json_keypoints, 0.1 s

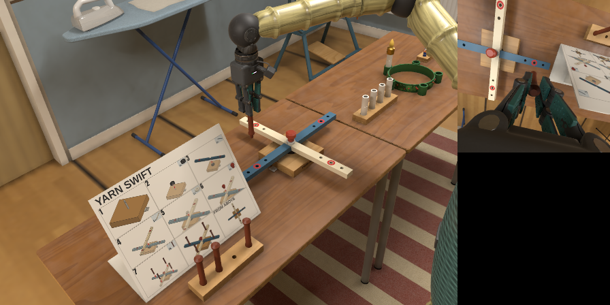R 757 -205 281, 0 1 -100, 35 94 1, 18. Base. Camera 238 751 959, 42 -67 -61, -88 -48 -9
{"arm": {"points": [756.3, -206.7, 400.6, 750.0, -223.3, 280.3, 763.5, -187.5, 280.8]}, "base": [0.0, 0.0, 0.000]}

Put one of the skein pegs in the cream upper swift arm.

{"arm": {"points": [777.7, -254.4, 396.7, 774.7, -263.6, 276.6, 782.1, -243.9, 276.8]}}
